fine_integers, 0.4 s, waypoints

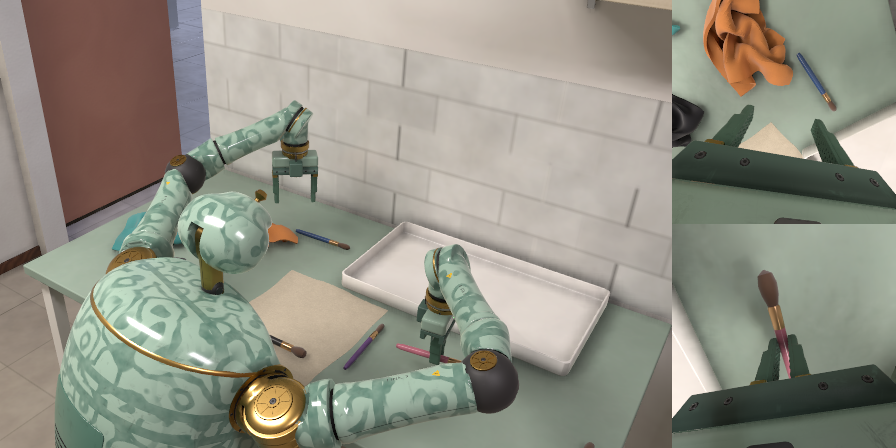R 561 -200 66, 0 0 -100, -91 -41 0, 13. L 641 371 155, -1 0 -100, 84 -55 -1, 81. Base. Camera -290 -861 972, 57 65 -50, 76 -64 2
56050,-20009,6584,26307,-17096,0,1322,64062,37115,15543,-27612,-14950,154,8091,0,0,0

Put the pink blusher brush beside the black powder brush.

51867,-12654,6630,25915,-17673,-108,989,66123,36745,14327,-25347,-18515,44,7191,3,13,0
